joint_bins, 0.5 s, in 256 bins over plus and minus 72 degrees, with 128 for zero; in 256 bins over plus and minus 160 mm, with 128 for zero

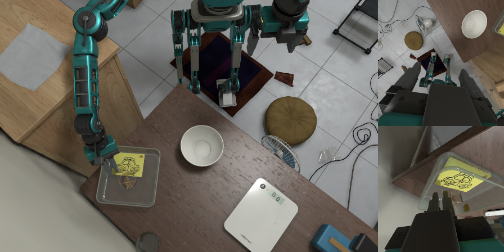R joints 71 47 -91 44 -74 42 -36, 640 -439 53, 50 14 -86, -40 91 -9, 12. L joints 132 17 -109 82 -50 92 -121, 438 51 408, 0 0 -100, 0 -100 0, 94. Torso joints 191. Camera 850 -195 1024, -33 3 -94, 9 100 0

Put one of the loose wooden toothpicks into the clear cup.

123 116 132 108 132 128 118 33 128 128 128 128 128 128 128 255 128
